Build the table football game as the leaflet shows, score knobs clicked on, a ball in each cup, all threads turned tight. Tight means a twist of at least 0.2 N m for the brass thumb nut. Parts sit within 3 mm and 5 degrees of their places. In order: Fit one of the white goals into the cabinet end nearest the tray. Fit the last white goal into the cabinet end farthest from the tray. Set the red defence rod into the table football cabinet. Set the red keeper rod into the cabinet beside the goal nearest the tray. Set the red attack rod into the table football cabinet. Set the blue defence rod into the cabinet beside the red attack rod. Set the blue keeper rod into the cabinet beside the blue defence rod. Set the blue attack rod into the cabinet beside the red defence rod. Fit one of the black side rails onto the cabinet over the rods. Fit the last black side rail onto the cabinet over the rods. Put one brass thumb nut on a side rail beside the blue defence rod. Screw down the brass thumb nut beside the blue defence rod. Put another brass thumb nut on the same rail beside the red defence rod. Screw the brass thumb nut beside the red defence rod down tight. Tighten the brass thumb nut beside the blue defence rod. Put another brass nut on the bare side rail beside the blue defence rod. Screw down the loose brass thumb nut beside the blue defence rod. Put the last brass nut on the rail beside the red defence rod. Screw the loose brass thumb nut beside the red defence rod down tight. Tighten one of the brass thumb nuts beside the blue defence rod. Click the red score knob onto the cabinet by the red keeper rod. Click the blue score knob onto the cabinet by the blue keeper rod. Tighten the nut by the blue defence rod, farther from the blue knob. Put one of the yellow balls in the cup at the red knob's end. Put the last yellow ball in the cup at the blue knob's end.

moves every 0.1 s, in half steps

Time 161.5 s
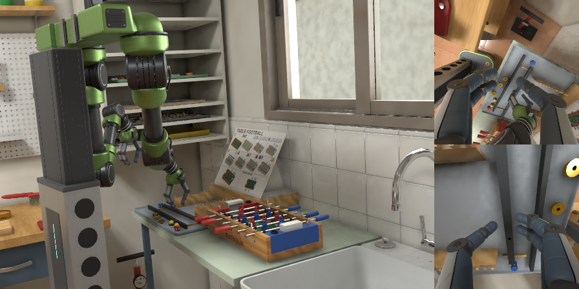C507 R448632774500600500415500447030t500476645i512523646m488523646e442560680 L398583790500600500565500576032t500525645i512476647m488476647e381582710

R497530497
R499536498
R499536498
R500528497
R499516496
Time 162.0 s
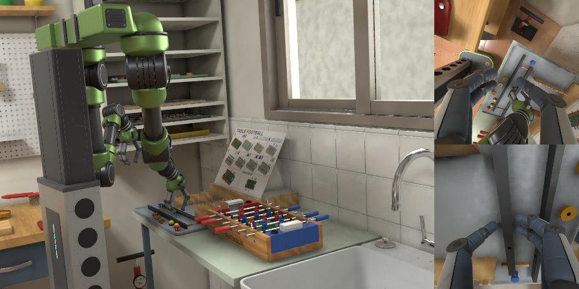C507 R447639774500600500415500447030t500476645i512523646m488523646e442558683 L398583790500600500565500576032t500525645i512476647m488476647e381582710

hold
hold
Rt500503500i500496500m500497500
Rt500510500i500490500m500490500
Rt500506500i500496500m500496500
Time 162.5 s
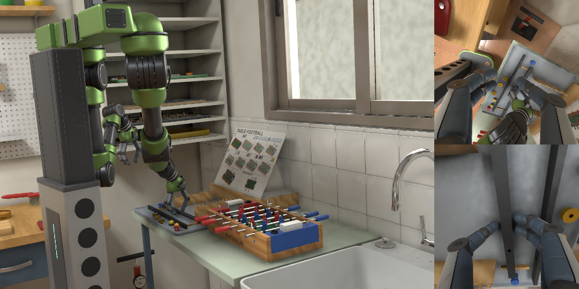C507 R447640774500600500415500447024t500479645i512519647m488520646e442557683 L398583789500600500565500576032t500525645i512476647m488476647e381582710

Rt500503499i500497499m500497499
Rt500501500i500497500m500498500
Rt500503501i500496500m500497501
hold
Rt500499500i500499500m500501500
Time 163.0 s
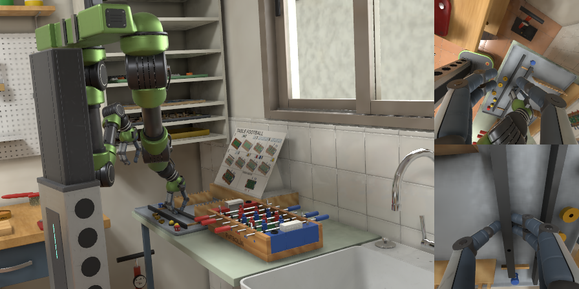C507 R447640774500600500415500447015t500483646i512515647m488516647e442557683 L398583790500600500565500576032t500525645i512476647m488476647e381582710

Rt500505497i500495498m500496498
Rt500511495i500491496m500492496
Rt500514494i500489495m500490496
Ri500489496
Rm500490497
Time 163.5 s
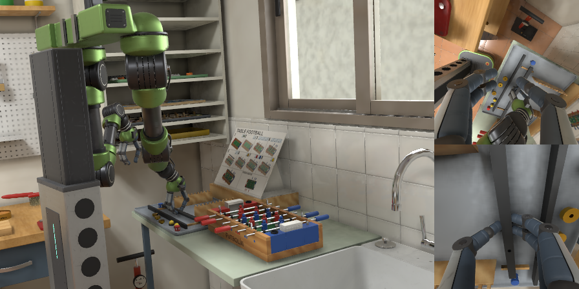C507 R447640774500600500415500447013t500485644i512514646m488515646e442557683 L398583790500600500565500576032t500525645i512476647m488476647e381582710

hold
Ri500489496
hold
hold
hold
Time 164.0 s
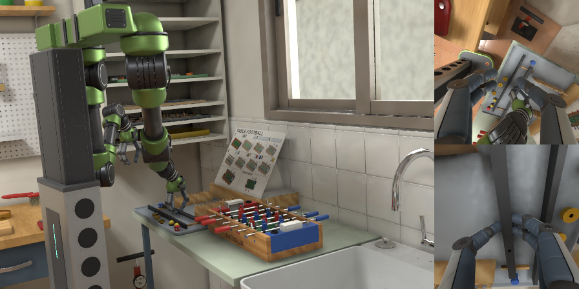C507 R447640774500600500415500447013t500485644i512514646m488515646e442557683 L398583790500600500565500576032t500525645i512476647m488476647e381582710

hold
hold
hold
hold
R500482497
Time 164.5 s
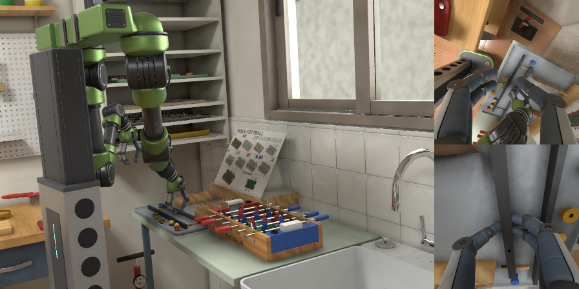C507 R447640774500600500415500447013t500485644i512514646m488515646e442557683 L398583790500600500565500576032t500525645i512476647m488476647e381582710

R500464497
R505438493
R511418488
R526400478
R541394465
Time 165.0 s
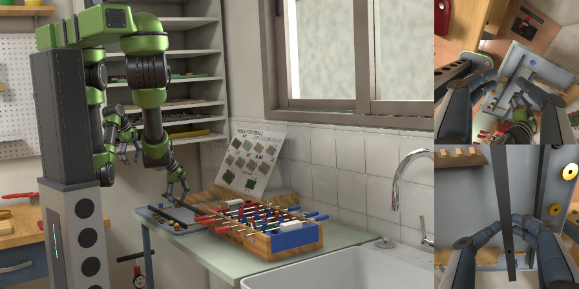C507 R449627773500600500415500447013t500485644i512515646m488515646e443562678 L397583790500600500565500576032t500525645i512476647m488476647e381582710

R561400451500502500500
R574412442
R588430433
R594444428497502500500
R598460424
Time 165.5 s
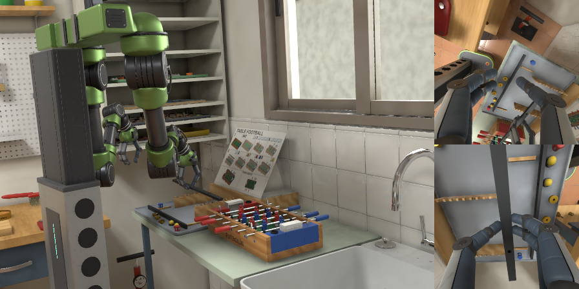C507 R465609761500600500415500448013t500485644i512515646m488515646e449570667 L398583789500600500565500576032t500525645i512476647m488476647e381582710

R601470421499504498500
R603482420
R604488419500502500500
R604494419500502500500
R604496419
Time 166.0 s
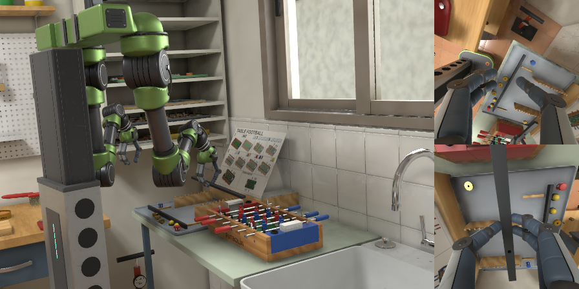C507 R488605744500600500414500450013t500485644i512515646m488515646e456575655 L398583789500600500565500576032t500525645i512476647m488476647e381582710

R604498419
R604498419499502498500
R604498419
R603498420500504500500
R604500419
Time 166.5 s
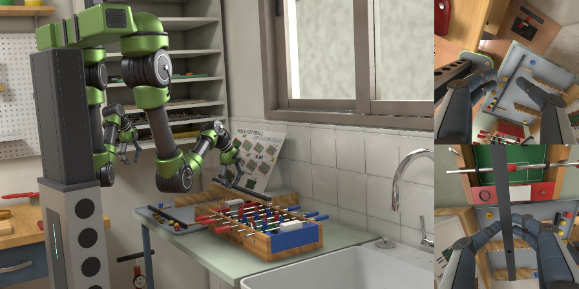C507 R510605728500600500413500451013t500485644i512515646m488515646e461578645 L398583790500600500565500576032t500525645i512476647m488476647e381582710

R604500419
R604502419499502498500
R604506419
R603510420499502498500
R600516423
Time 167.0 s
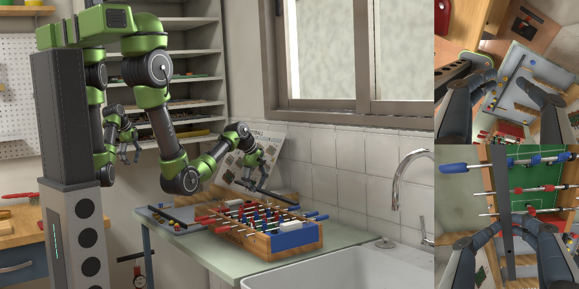C507 R533606711500600500412500452013t500485644i512515646m488515646e466579640 L398583789500600500565500576032t500525645i512476647m488476647e381582710

R589522432
R573528443502502499500
R545532464
R522530479
R505520493499500498500t500511496i500488495
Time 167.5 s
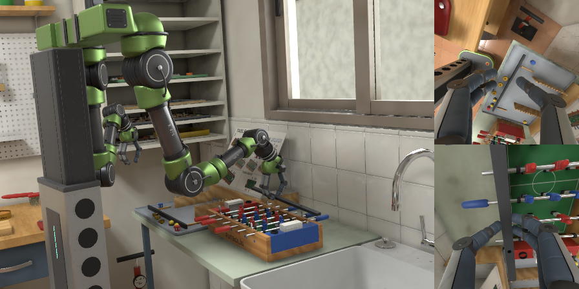C507 R548612700499600501412500453013t500485644i512515646m488515646e469578637 L398583789500600500565500576032t500525645i512476647m488476647e381582710

R500508497
hold
hold
hold
hold
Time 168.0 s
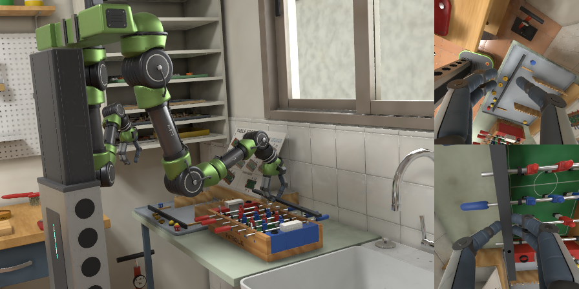C507 R548613700500600500412500453013t500484644i512514646m488514646e469578637 L398583789500600500565500576032t500525645i512476647m488476647e381582710

hold
hold
hold
R497500500
hold
